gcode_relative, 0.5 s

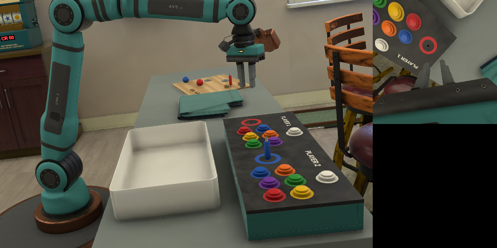R 744 -273 930, 0 -1 -100, -67 74 0, 25. Base. Camera 393 -1473 1238, 11 94 -32, 98 -16 -12

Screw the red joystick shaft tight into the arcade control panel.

G91 G1 X20.6 Y121.8 Z0.2 A0.3 B-0.1 C14.6 S25.0
